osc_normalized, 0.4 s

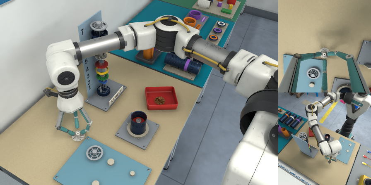R 579 89 39, 0 0 -100, -19 -98 1, 24, tips 0 -19 199, 16 9 200, -15 9 199. Camera 121 382 785, 39 -57 -72, -79 -61 6

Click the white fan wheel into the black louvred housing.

[0.002, 0.000, -0.049, 0.000, 0.000, 0.000, 0.73, 0.000, 0.000, 0.000, 0.000, 0.000, 0.000, 0.000, 0.000, 0.000]
